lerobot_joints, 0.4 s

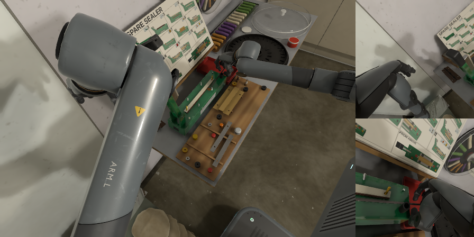R joints 20 44 -24 77 23 -51 45, 654 -423 910, 5 1 -100, 94 -35 4, 8, tips 17 29 108, 25 64 109, 6 44 75, -13 40 67. L joints 66 64 -36 118 65 -96 59, 583 167 1311, 0 0 -100, -100 0 0, 96, tips 17 13 122, 29 -106 123, 6 -107 125, -18 -107 121. Torso joints 782. Base. Camera 268 261 1660, 41 -37 -83, -74 -67 -7
{"right_j1.pos": 20.0, "right_j2.pos": 44.2, "right_j3.pos": -24.5, "right_j4.pos": 77.4, "right_j5.pos": 22.7, "right_j6.pos": -50.8, "right_j7.pos": 45.5, "right_grip.pos": 9, "right_thumb_x.pos": 17.2, "right_thumb_y.pos": 29.0, "right_thumb_z.pos": 107.9, "right_index_x.pos": 25.5, "right_index_y.pos": 63.6, "right_index_z.pos": 109.3, "right_middle_x.pos": 5.6, "right_middle_y.pos": 43.7, "right_middle_z.pos": 74.8, "right_ring_x.pos": -13.1, "right_ring_y.pos": 40.1, "right_ring_z.pos": 67.0, "left_j1.pos": 65.6, "left_j2.pos": 63.8, "left_j3.pos": -35.7, "left_j4.pos": 117.7, "left_j5.pos": 65.0, "left_j6.pos": -96.2, "left_j7.pos": 58.7, "left_grip.pos": 100, "left_thumb_x.pos": 16.9, "left_thumb_y.pos": 12.7, "left_thumb_z.pos": 122.0, "left_index_x.pos": 29.1, "left_index_y.pos": -106.0, "left_index_z.pos": 123.5, "left_middle_x.pos": 5.6, "left_middle_y.pos": -106.9, "left_middle_z.pos": 124.6, "left_ring_x.pos": -18.0, "left_ring_y.pos": -107.0, "left_ring_z.pos": 121.0, "t1.pos": 782.3, "forward.pos": 0.0, "left.pos": 0.0, "turn_left.pos": 0.0}

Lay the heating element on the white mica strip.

{"right_j1.pos": 20.7, "right_j2.pos": 44.6, "right_j3.pos": -25.0, "right_j4.pos": 76.5, "right_j5.pos": 24.2, "right_j6.pos": -49.7, "right_j7.pos": 43.0, "right_grip.pos": 0, "right_thumb_x.pos": 17.2, "right_thumb_y.pos": 35.0, "right_thumb_z.pos": 107.9, "right_index_x.pos": 24.5, "right_index_y.pos": 58.6, "right_index_z.pos": 109.3, "right_middle_x.pos": 5.6, "right_middle_y.pos": 44.0, "right_middle_z.pos": 74.7, "right_ring_x.pos": -13.4, "right_ring_y.pos": 40.1, "right_ring_z.pos": 66.3, "left_j1.pos": 65.6, "left_j2.pos": 63.8, "left_j3.pos": -35.6, "left_j4.pos": 117.7, "left_j5.pos": 65.0, "left_j6.pos": -96.2, "left_j7.pos": 58.7, "left_grip.pos": 100, "left_thumb_x.pos": 16.9, "left_thumb_y.pos": 12.7, "left_thumb_z.pos": 122.0, "left_index_x.pos": 29.1, "left_index_y.pos": -106.0, "left_index_z.pos": 123.5, "left_middle_x.pos": 5.6, "left_middle_y.pos": -106.9, "left_middle_z.pos": 124.6, "left_ring_x.pos": -18.0, "left_ring_y.pos": -107.0, "left_ring_z.pos": 121.0, "t1.pos": 782.3, "forward.pos": 0.0, "left.pos": 0.0, "turn_left.pos": 0.0}
